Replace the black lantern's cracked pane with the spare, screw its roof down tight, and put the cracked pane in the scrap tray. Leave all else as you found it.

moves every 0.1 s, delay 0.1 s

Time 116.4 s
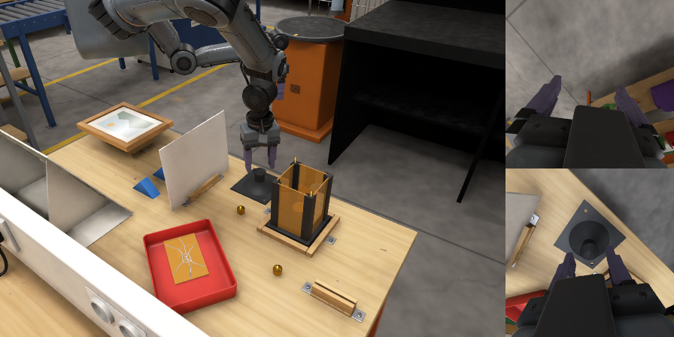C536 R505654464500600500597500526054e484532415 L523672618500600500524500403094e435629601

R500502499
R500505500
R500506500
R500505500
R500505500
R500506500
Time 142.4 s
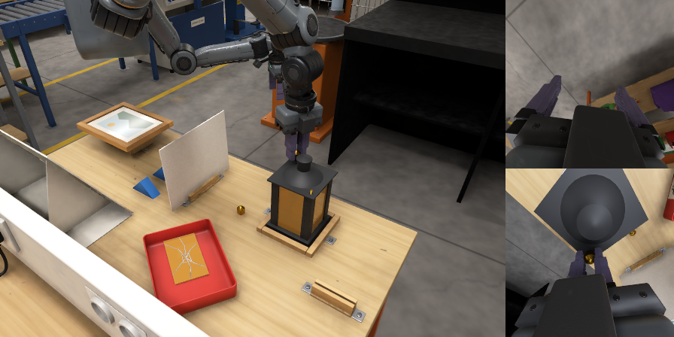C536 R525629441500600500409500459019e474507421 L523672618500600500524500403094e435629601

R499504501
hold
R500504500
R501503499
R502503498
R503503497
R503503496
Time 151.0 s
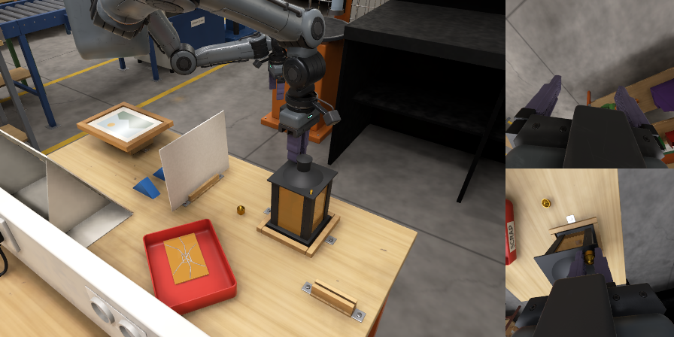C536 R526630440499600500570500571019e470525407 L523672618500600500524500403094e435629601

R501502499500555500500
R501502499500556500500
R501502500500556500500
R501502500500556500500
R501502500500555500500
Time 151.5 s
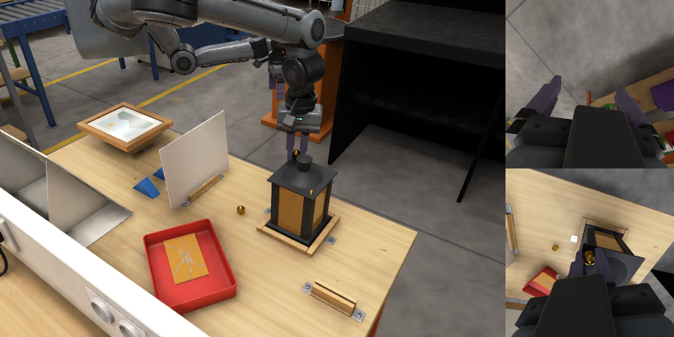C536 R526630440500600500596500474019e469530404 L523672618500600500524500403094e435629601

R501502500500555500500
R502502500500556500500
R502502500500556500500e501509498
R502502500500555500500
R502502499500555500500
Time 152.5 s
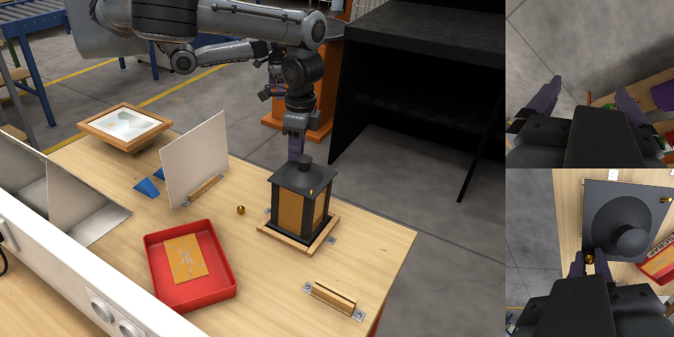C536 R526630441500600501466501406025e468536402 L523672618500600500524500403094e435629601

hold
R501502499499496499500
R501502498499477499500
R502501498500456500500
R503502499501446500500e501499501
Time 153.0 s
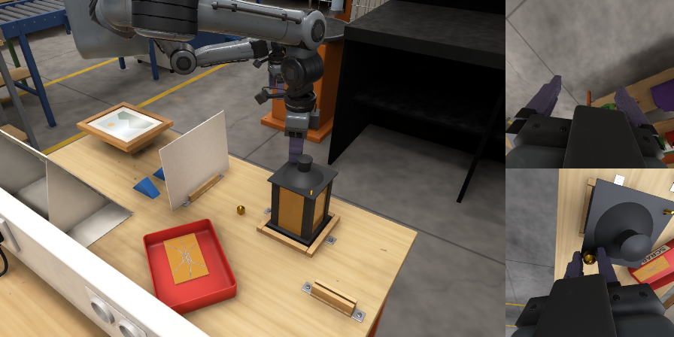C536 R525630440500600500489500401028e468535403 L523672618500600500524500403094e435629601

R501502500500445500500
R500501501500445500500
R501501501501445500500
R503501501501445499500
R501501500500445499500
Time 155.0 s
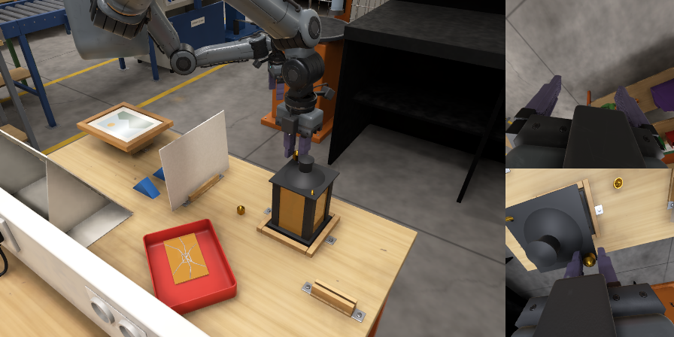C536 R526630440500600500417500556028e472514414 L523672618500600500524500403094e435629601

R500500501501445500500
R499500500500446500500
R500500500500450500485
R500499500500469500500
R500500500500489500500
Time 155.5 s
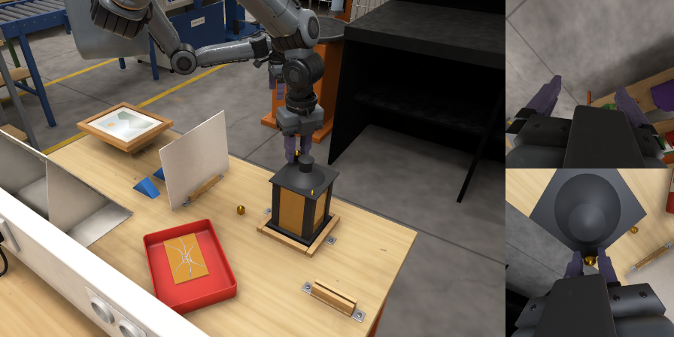C536 R526630440500600500408500460028e474508421 L523672618500600500524500403094e435629601

hold
hold
R500500500
R500500500500500500493
R500500500500500500504
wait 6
R499498500500524500500
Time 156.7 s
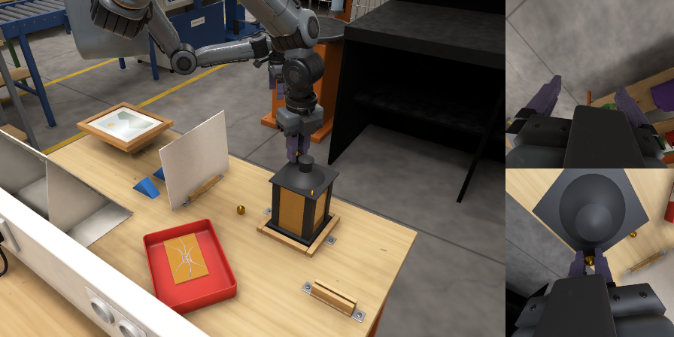C536 R526630440500600500409500458019e474508421 L523672618500600500524500403094e435629601

R499496501500547500500
R499496501500554500500
R501496501500555500500
R502497500500555500500
R502497500500555500500
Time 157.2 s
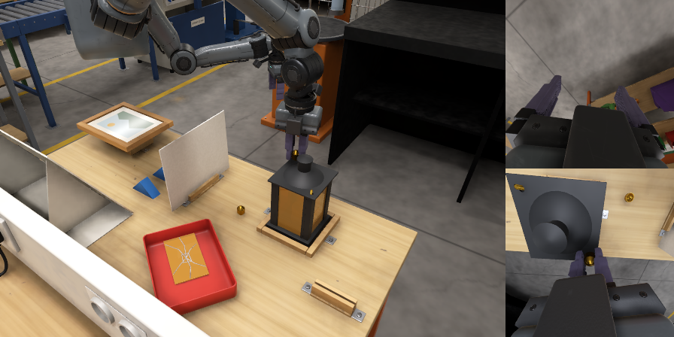C536 R525630441500600500410500544019e473513416 L523672618500600500524500403094e435629601

R501497500500555500500
R501497500500554499500
R501497500500554499500
R501497500500555500500
R501497500500555500500
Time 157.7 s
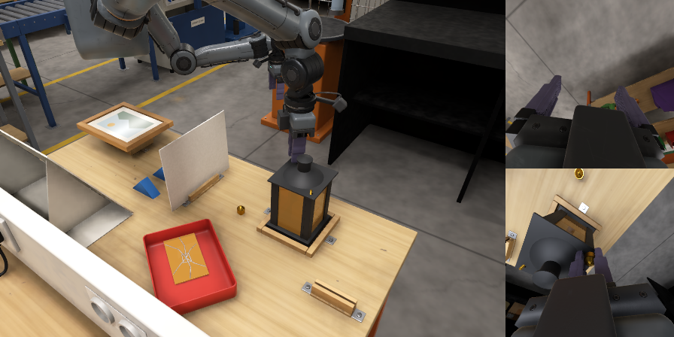C536 R525630441500600500494500600019e471520410 L523672618500600500524500403094e435629601

R501497500500554500500
R501497500500554500500
R501497500499555500500
R501497500499555500500
R501497500500555500500
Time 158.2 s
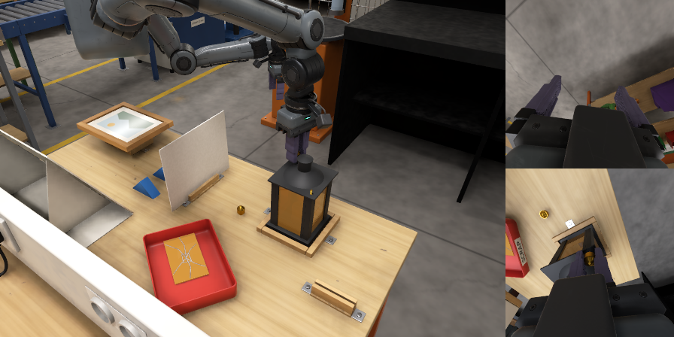C536 R526630441500600500589500545019e470527406 L523672618500600500524500403094e435629601

R501497500500555500500
R501497500500555500500
R501497500500555500500
R501497500500554500500
R501497500500554500500
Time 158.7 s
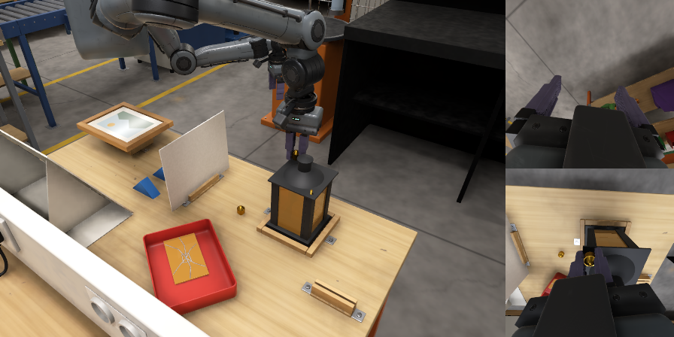C536 R526630441499600500589501453019e469531404 L523672618500600500524500403094e435629601

R501497500500555500500
R501497500500555500500
R501497500499555499500e499509497
R501497500499555499500
R501498500500551500510
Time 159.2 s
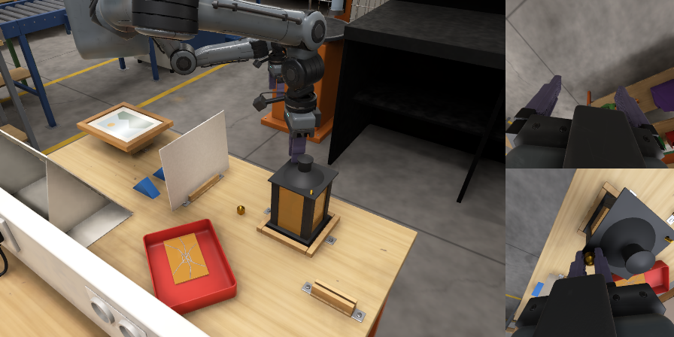C536 R525630441500600500492500400019e469535403 L523672618500600500524500403094e435629601

R501497500500531500509
R501497500500510500500
hold
R499501499500496500500
R499501500500476500500
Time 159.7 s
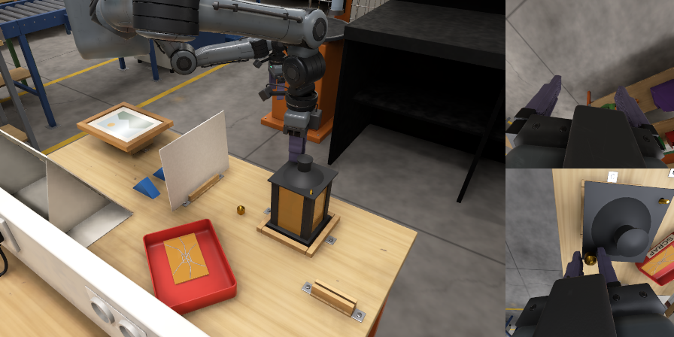C536 R526629441500600500466500406028e469535403 L523672618500600500524500403094e435629601

R499500500500456500500e500489503
R500499500500447500500
R500500500500446500500
R500500500500445500500
R500500500500445500500
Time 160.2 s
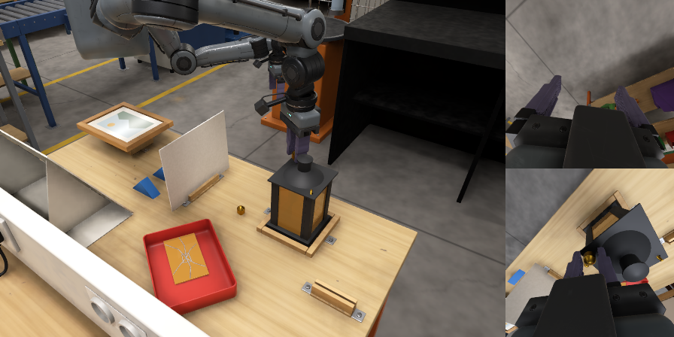C536 R526629441500600500550500413028e469531404 L523672618500600500524500403094e435629601

R500500500500445500500
R500500500500445500500
R500500499500446500500
R500500500500446500500e501494503
R500499500500445500500
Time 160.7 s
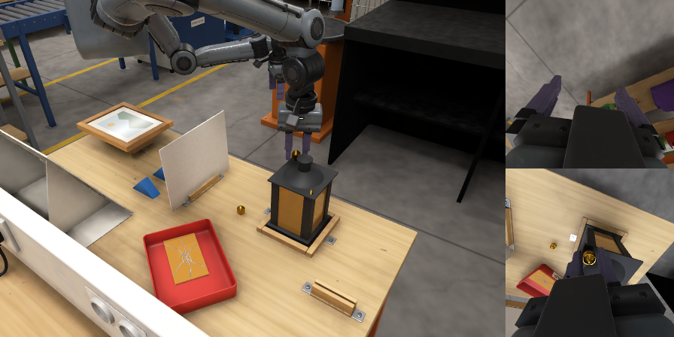C536 R526629441500600500599500512028e470525407 L523672618500600500524500403094e435629601

R500500500500445500500
R500500500500445500500
R499500500500445500500
R500500500500446500500
R500500500500446500500
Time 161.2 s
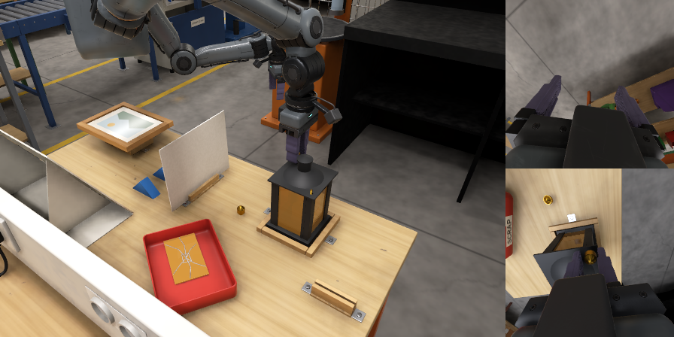C536 R526630441500600500538500592028e471519411 L523672618500600500524500403094e435629601

R500499500500445500500
R500499500500445500500
R500500500500446500500
R500500500501446500500
R500500500501445500500
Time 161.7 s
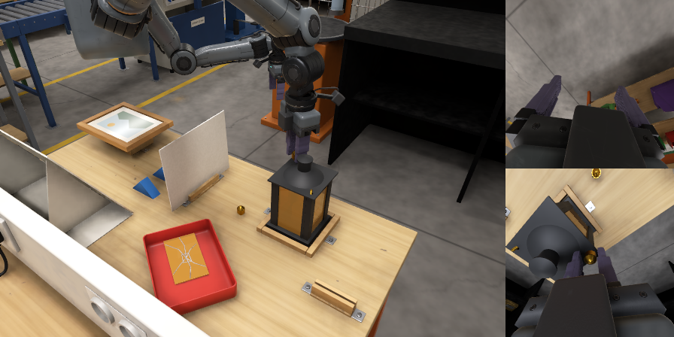C536 R526629441500600499447500585028e472513415 L523672618500600500524500403094e435629601

R500500500500445500500
R500500500500445500500
R500500500500446500500
R500500500500446500500e502493508
R500500500500449500485
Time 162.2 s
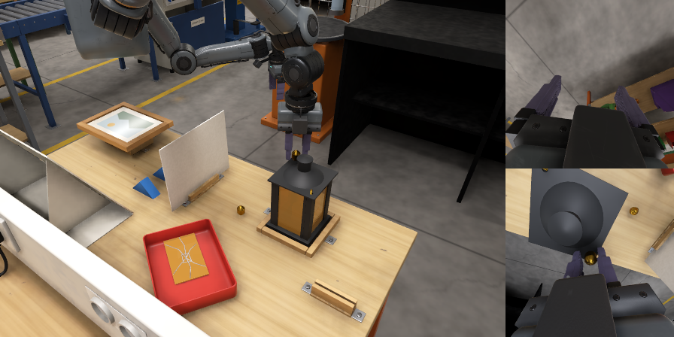C536 R526629441500600500400500496028e474507422 L523672618500600500524500403094e435629601

R500500500500469500500
R500499500500490500500
hold
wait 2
R501500500500500500493
R501500500500500500504
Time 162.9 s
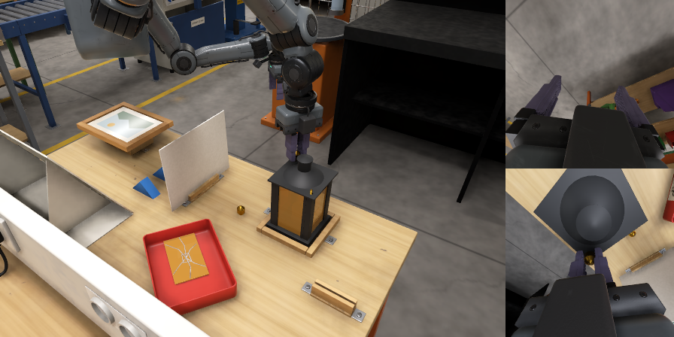C536 R526629441500600500409500458019e475505424 L523672618500600500524500403094e435629601

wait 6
R501500500500523500500
R501500500500547500500
R501500500500554500500
R501500500500555500500
R501500500500555499500
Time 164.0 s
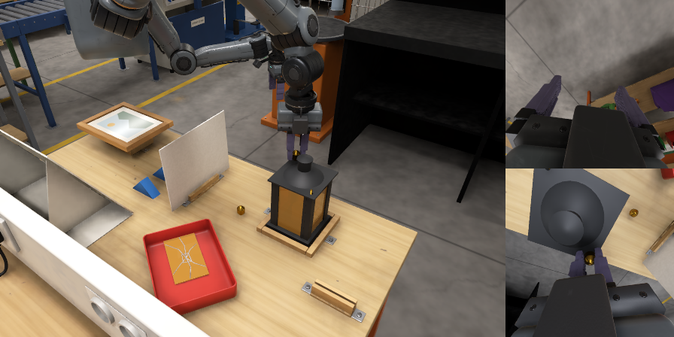C536 R526629441500600500401500513019e474508420 L523672618500600500524500403094e435629601

R501500500500556499500
R501500500500556499500
R502500500500555499500
R502500500500555500500
R502500500500555500500
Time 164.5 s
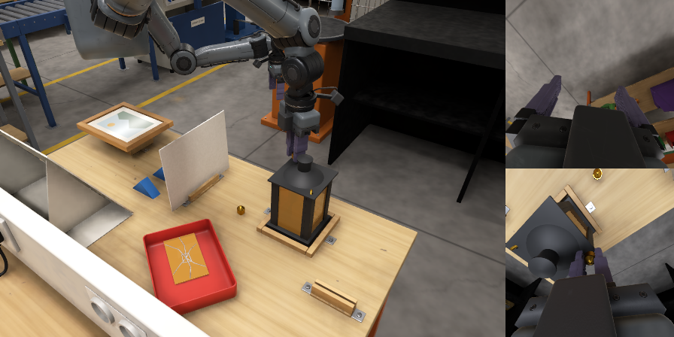C536 R525629441500600500463500593019e472516413 L523672618500600500524500403094e435629601

R502500500500555499500
R502500499500555499500
R502500499500555500500
R502500499500555500500
R501500499499555500500
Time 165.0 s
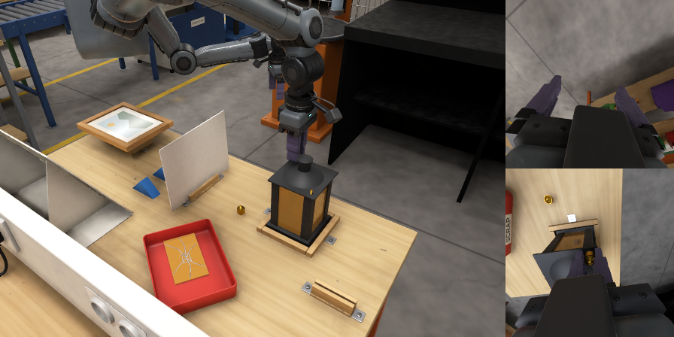C536 R525630441499600500571500571019e470524407 L523672618500600500524500403094e435629601

R501500499499555500500
R501500499500555500500
R501500499500555500500
R501500499500555500500
R500500499500555500500
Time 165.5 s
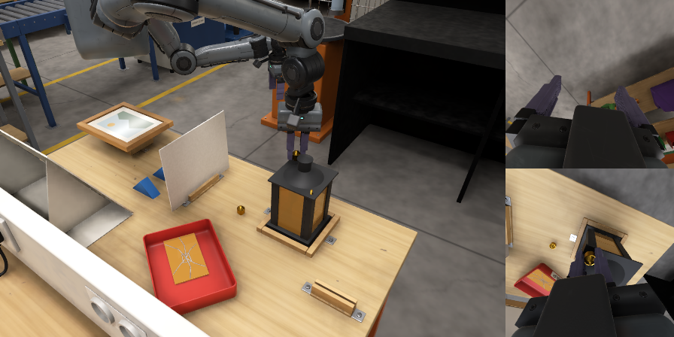C536 R526630441500600500599500483019e469528405 L523672618500600500524500403094e435629601

R500500499500555500500
R500500499500554500500
R500500499500554500500
R500500499500555500500
R500500499500555500500
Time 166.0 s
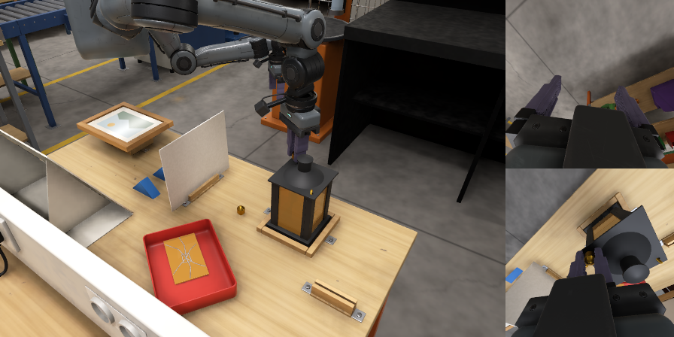C536 R526630441500600500534500406019e469532404 L523672618500600500524500403094e435629601

R500500499500551500510e500508498
R500500500500531500509
R500500500500511500500
hold
hold
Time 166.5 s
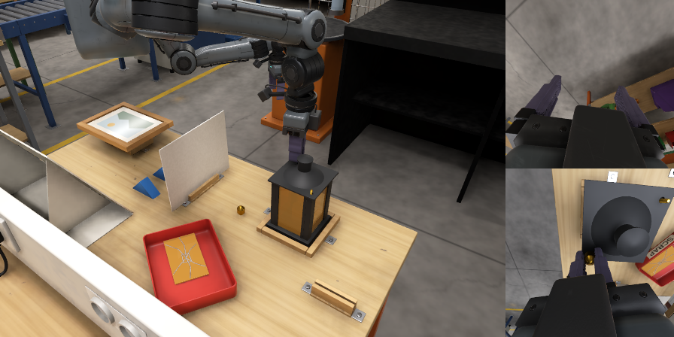C536 R526630441500600500465500406019e468535403 L523672618500600500524500403094e435629601

hold
R500500500500496500500
R500500500500476500500
R500500500500455500500
R500499500500447500500
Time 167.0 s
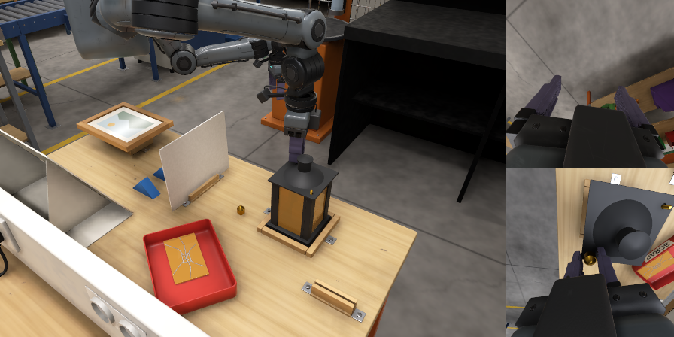C536 R526630441500600500480500402028e468534403 L523672618500600500524500403094e435629601

R500499500500446500500
R500500500500445500500
R500500500500445500500e501495502
R500500500500446500500
R500500500500446500500
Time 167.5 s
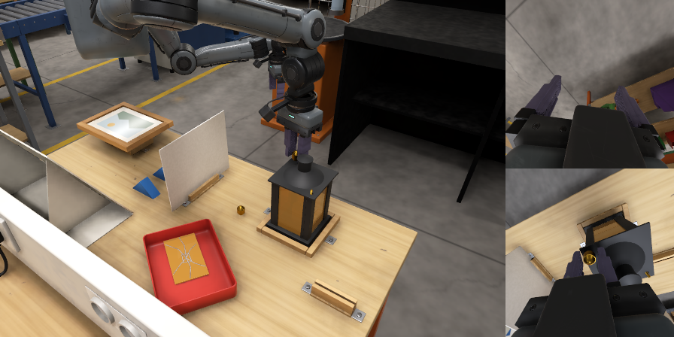C536 R526629441500600500575500434028e469531404 L523672618500600500524500403094e435629601

R500500500500445500500
R500500500500445500500
R500500500499445500500
R500500500500445500500e501493504
R500500500500446500500
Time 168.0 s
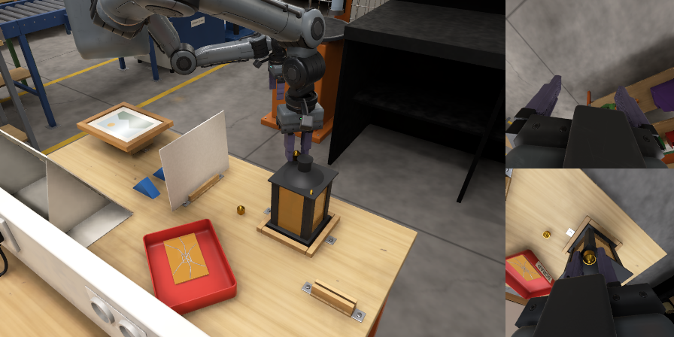C536 R526630441500600500594500533028e470525407 L523672618500600500524500403094e435629601

R499500500500446500500
R500499500500445500500
R500500500500445500500
R500500500500445500500
R500500500500445500500
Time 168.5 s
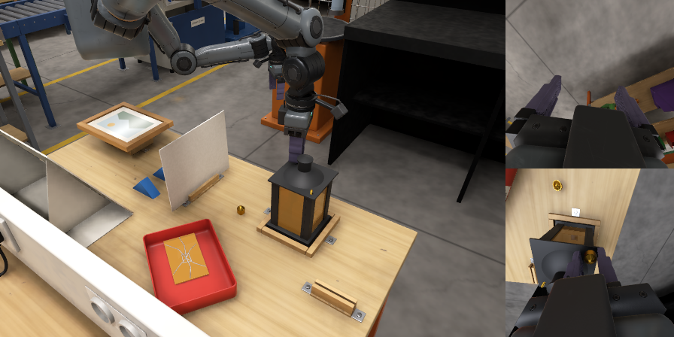C536 R526630441500600499518501598028e471520410 L523672618500600500524500403094e435629601

R500500500501446500500
R500500500501446500500
R500500500500445500500
R500500500500445500500
R500500500500446500500
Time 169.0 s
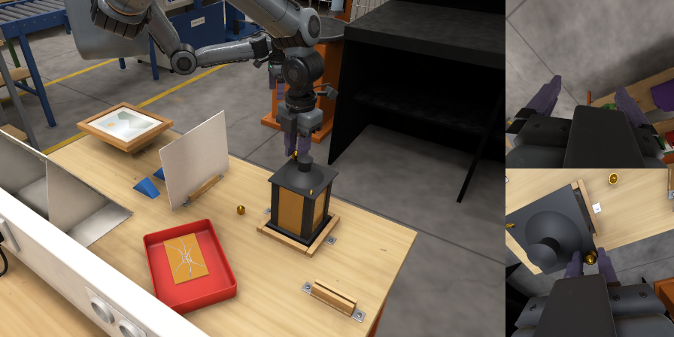C536 R526630441500600500423500564028e472513416 L523672618500600500524500403094e435629601

R500500500500446500500
R500500500500445500500
R500500500500449500485
R500500500500469500500
hold
